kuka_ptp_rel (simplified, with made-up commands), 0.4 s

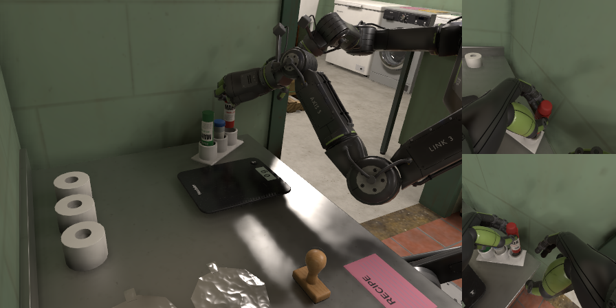R joints 78 25 -74 105 -137 86 -70, 547 -5 148, 16 45 -88, 90 -42 -5, 55, tips 16 12 124, 24 82 125, 6 81 125, -10 40 66, -21 39 59. L joints 44 13 -30 98 13 -74 86, 636 57 149, 41 -64 -65, -84 -54 0, 21, tips 15 -30 124, 24 -67 125, 7 -65 125, -11 -43 56, -22 -42 51. Torso joints 312. Camera 365 937 457, 25 -85 -47, -95 -31 5

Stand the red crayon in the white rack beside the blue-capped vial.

R: GRIP(54.8)
L: PTP_REL {A1 -0.27, A2 0.01, A3 -0.35, A4 -0.20, A5 -0.23, A6 -0.54, A7 -0.25}
L: GRIP(5.9)
